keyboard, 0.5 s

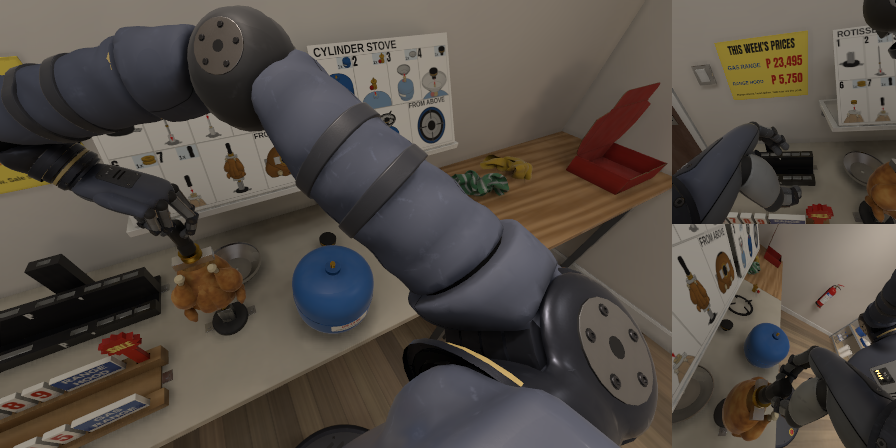R -279 318 306, 0 100 0, 100 0 9, 21, tips 16 30 123, 23 66 125, 7 66 125, -10 43 56, -22 41 51. L -484 324 151, 27 82 50, 70 19 -69, 53, tips 15 -13 124, 23 -81 125, 6 -81 125, -10 -41 66, -21 -39 60. Base. Head -40 45. Camera 663, 0 71 71, 100 0 0

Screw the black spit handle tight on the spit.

R> s1 x1 thumb -6 -42 21 index 3 23 8 middle 1 20 9 L> x1
